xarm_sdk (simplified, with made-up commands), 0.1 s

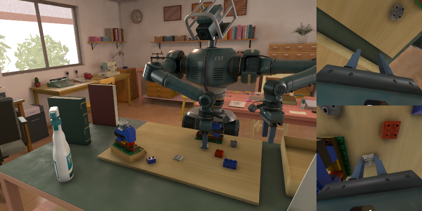R 405 77 31, 1 -1 -100, 98 20 0, 31. L 341 322 86, 0 0 -100, -93 -37 0, 50. Base. Camera 1236 281 474, -85 -44 -29, -46 89 -3
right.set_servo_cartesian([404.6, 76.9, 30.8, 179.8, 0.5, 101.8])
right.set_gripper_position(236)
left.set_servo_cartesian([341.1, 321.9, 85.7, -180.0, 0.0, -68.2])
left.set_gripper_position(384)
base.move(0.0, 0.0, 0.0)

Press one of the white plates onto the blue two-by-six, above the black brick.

right.set_servo_cartesian([403.6, 77.0, 55.8, 179.8, 0.5, 100.3])
right.set_gripper_position(0)
